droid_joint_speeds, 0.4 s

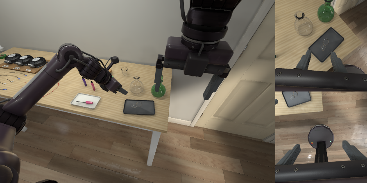R joints 150 17 -105 102 -84 56 170, 376 -34 398, 0 0 -100, 0 -100 0, 110. L joints 48 54 -31 107 -83 -16 86, 550 204 182, 43 -36 -83, -63 -77 1, 50. Torso joints 751. Camera 135 21 614, 68 17 -71, 24 -97 0

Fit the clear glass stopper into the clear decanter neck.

[0.00, -0.01, 0.00, -0.01, 0.00, 0.01, 0.00, 0.00, 1.24, -0.52, -1.54, -0.79, -0.02, 0.29, -0.13, 0.54, -0.002]
